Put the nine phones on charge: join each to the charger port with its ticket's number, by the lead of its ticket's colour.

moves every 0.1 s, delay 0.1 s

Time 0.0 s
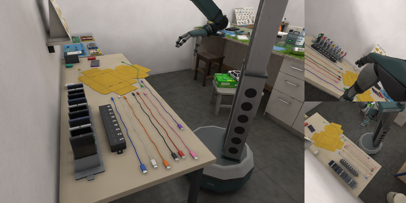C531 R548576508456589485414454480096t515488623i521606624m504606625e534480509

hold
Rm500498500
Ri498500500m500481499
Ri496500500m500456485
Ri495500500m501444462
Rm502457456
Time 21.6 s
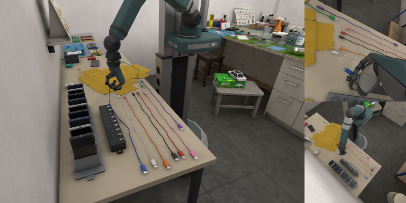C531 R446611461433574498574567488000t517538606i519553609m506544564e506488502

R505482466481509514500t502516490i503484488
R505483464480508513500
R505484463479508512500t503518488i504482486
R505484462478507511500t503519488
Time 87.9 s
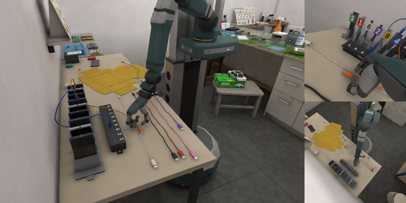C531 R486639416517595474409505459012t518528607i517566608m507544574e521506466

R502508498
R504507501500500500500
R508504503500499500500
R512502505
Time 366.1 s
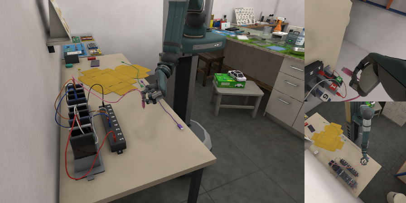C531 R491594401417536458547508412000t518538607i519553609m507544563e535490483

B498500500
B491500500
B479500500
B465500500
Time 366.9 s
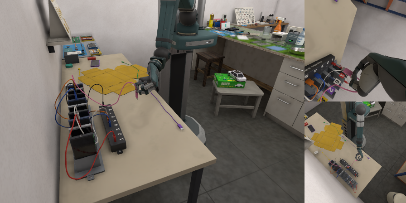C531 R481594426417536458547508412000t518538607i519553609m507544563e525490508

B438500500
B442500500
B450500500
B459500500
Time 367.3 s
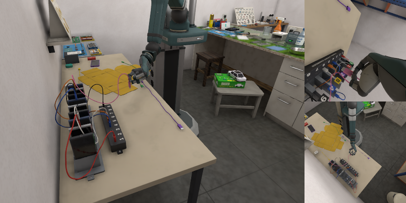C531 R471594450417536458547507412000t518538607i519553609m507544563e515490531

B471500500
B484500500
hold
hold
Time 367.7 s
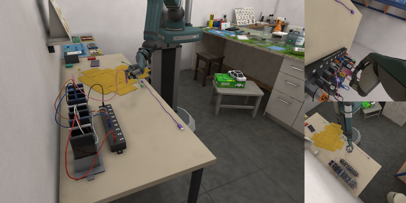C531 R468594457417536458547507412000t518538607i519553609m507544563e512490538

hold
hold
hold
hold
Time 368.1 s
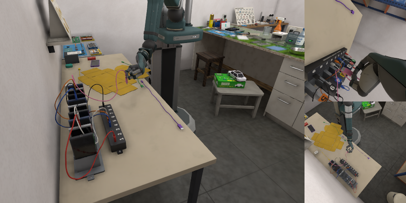C531 R468594457417536458547507412000t518538607i519553609m507544563e512490538

R489500488501501500500
R476501475502502499500
R467505465502503498500
R464511461502503498500
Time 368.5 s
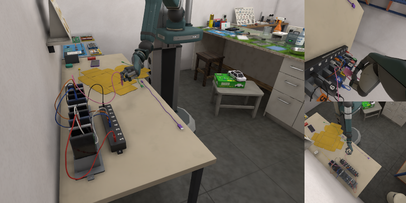C531 R459595448416538461545509411000t518538607i519553609m507544563e509495536

R465520463
R469530467501502500500
R477536475
R486536484
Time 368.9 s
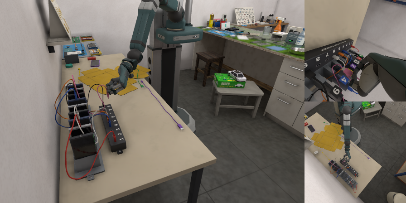C531 R446607434415540465543510410000t518538607i519553609m507544563e503513529

R494529492
R499520496
R500510498
hold
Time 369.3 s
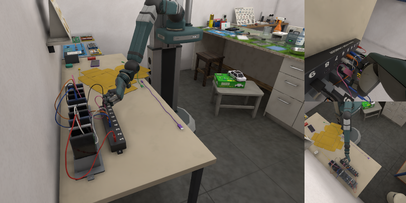C531 R444616431415539465542510410000t518538607i519553609m507544563e502522527

hold
hold
R501505500500500500500
R501510501
R500512501
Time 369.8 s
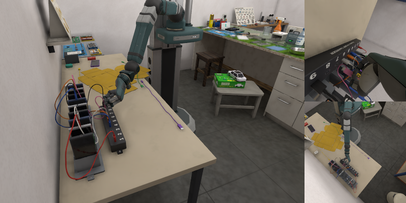C531 R444618431415539465542510410000t518538607i519553609m507544563e502525527

R500510500
R500507500
R500503500
R500501500
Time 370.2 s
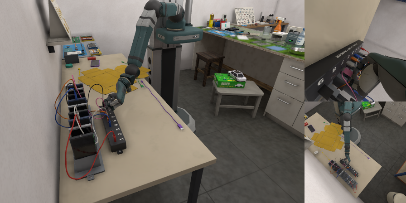C531 R444621431415539465542510410000t518538607i519553609m507544563e501528527

hold
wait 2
R500500500
R500501500
R500502500
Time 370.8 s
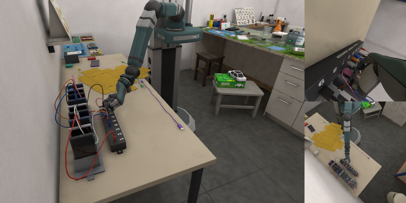C531 R444622431415539465542510410000t518538607i519553609m507544563e501528527

R500502500
R500503500
R500504500
hold
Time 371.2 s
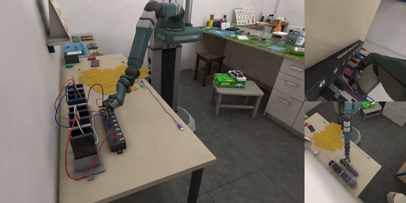C531 R444622431415539464542510410000t518539607i519553609m507544563e501529526

R501503501
hold
hold
R500506501
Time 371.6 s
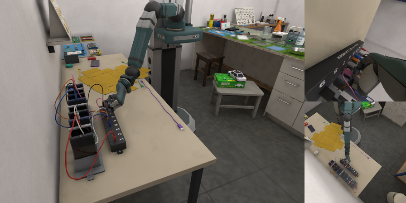C531 R444622431415539464542510410000t518539607i519553609m507544563e501529526

R500509501
R501511502
R501512502
R500513503
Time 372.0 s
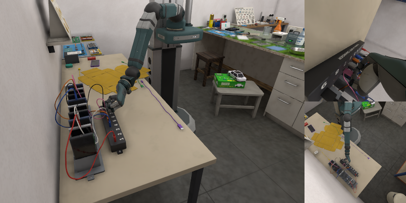C531 R444624431415539464542510410000t518539607i519553609m507544563e501531526

R500513502
hold
hold
hold
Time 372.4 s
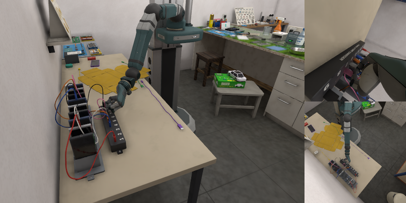C531 R444625431415538464542509410000t517539607i519553609m507544563e501532526

R500506501501500500500
R500501500500500500500t506528477i508473474m500501500
R500500500t504522483i505479482m500500502
Rt502507495i502495494m500500507
Rt500495499i499508498m500499506
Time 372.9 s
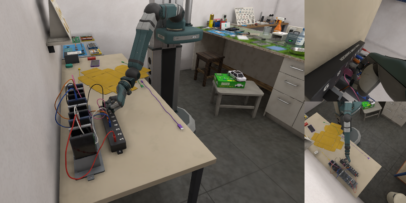C531 R444625431415539464542509410000t517539607i519553609m507544563e501531526

Rt500493500i498510499m500500509
Rt500492500i498511500
Ri499505501m500500502
Rt500499500i500501500m500500501
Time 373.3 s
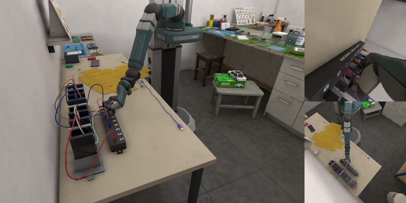C531 R444625431415538464542509410005t517533606i518562608m507544573e501531526

Ri500499500
R502500501
R506499504
R515493511500499500500
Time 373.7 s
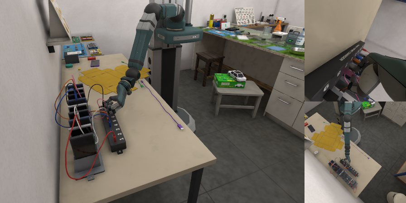C531 R445625432415539464542509410006t517532606i518563608m507543574e502530526

R523488519502498500500
R526484531508497501500
R525483541514495502500
R520485547520494503500
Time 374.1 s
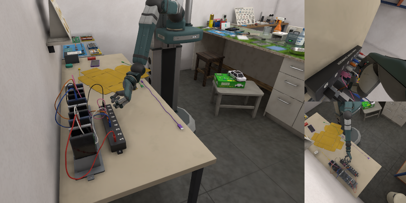C531 R453620440416540463545514412006t517532606i518563608m507543574e504518527

R514487550525493502500
R509488551528492501500
R508489551528491501500
R508489552528490500500
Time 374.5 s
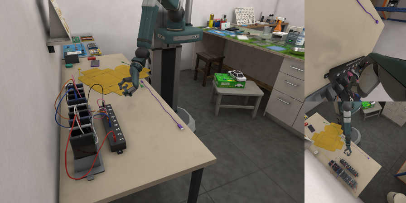C531 R461614463418549470554547430006t517532606i518563608m507543574e507494538

R508489553527489498500
R508490553527489496500
R508492553527488495500
R508495553526487493500
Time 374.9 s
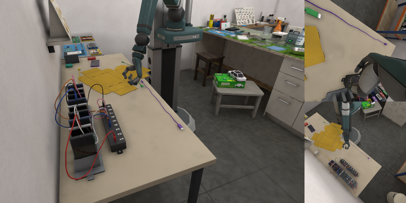C531 R464610483423559477563566458006t517532606i518563608m507543574e509484545

R508498554525487492500
R507501555524487490500
R507503555523487488500
R508506554522488485500
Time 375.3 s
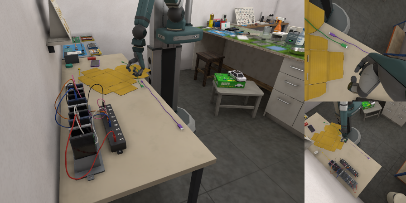C531 R469610509435575488576565501006t517532606i518563608m507543574e507478553

R508508554521488483500
R508509554519489482500
R509510553517491480500
R509510550515493479500
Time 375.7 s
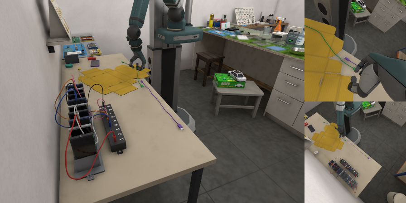C531 R472613530453588500585545528006t517532606i518563608m507543574e502479555

R508508545512494479500
R507507537509496482500
R505506526506499487500
R503503513503500493500
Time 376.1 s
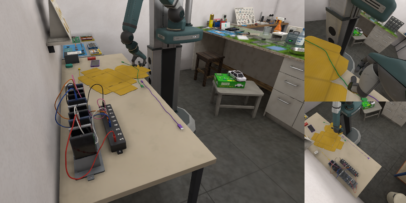C531 R476617551480597513590513542006t517532606i518563608m507543574e492485557

hold
hold
hold
B501500500
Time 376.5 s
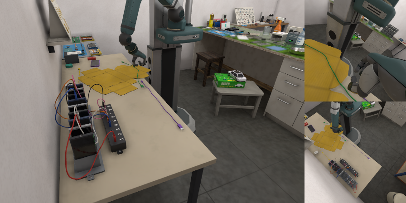C531 R477618554485598516590506542006t517532606i518563608m507543574e490487557

B510500500
B525500500
B538500500
B543500500
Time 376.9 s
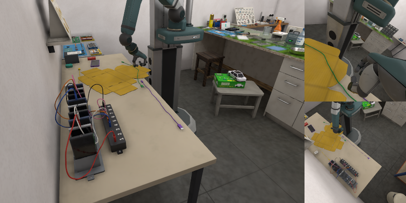C531 R479618548486598516590507542006t517532606i518563608m507543574e494487549

B538500500
B524500500
hold
hold
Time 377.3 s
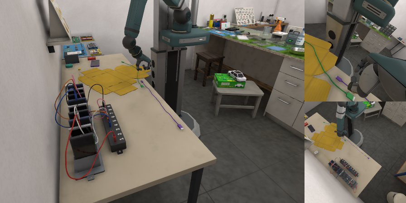C531 R485618535485598516590507542006t517532606i518563608m507543574e498487539

hold
hold
hold
hold
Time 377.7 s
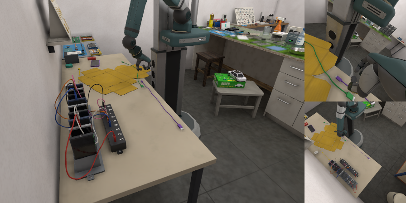C531 R485618536485598516590507542006t517532606i518563608m507543574e498487539

hold
hold
R500511502500501500500
R499524505500502500500
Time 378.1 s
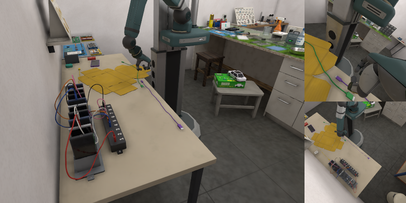C531 R485618536485598516590507542006t517532606i518563608m507543574e497488538

R499533507500502500500
R499536507499502501500
R499534504
R500528502500501500500
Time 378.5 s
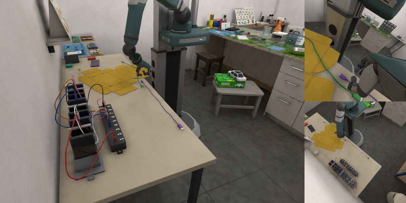C531 R484633538485598516592507539006t517532606i518563608m507543574e490499535

R500522501
R500517501
R500511500
R500507500
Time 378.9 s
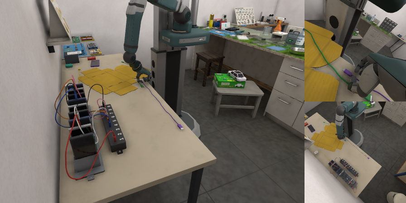C531 R484642539486598517592507539006t517532606i518563608m507543574e488506533

hold
hold
Rt500504500i500496501
hold
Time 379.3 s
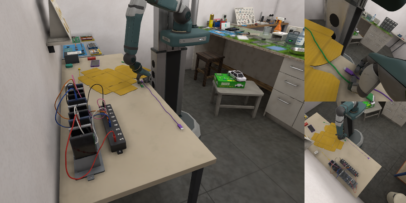C531 R484643539486598517592507539006t517532606i518562607m507543574e487506533

R500501499t500504500
Ri500496501
R500500499t500502500i500496501
Ri500496501
